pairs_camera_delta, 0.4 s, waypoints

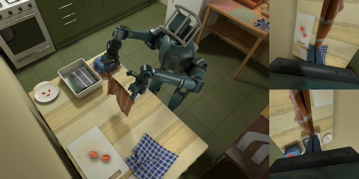R -187 -127 1285, -36 65 67, -68 31 -67, 3. L -11 49 1162, -34 67 66, 69 -29 66, 3. Base. Camera 2180, 1 -58 -82

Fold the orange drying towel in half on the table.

R: position x=+14 y=-46 z=-43 rotation rx=-13.4 ry=+0.9 rz=-0.7 grip=+1 | L: position x=+13 y=-45 z=-42 rotation rx=-2.5 ry=-7.4 rz=+4.3 grip=+1
